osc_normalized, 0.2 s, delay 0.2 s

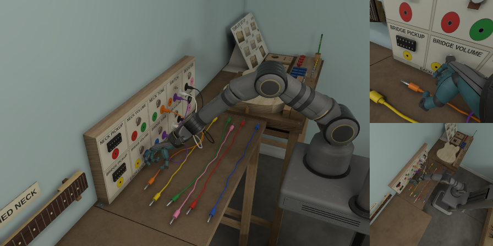R 609 205 40, 0 55 -84, 100 1 0, 24, tips 14 14 90, 13 65 91, 5 37 62. Base. Camera 114 960 797, 37 -76 -53, -90 -43 -2

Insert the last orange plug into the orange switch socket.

[-0.003, 0.110, -0.084, -0.001, 0.000, -0.028, 0.55, 0.000, 0.025, 0.000, 0.007, -0.037, -0.001, 0.000, 0.000, 0.000, 0.000, 0.000, 0.000]
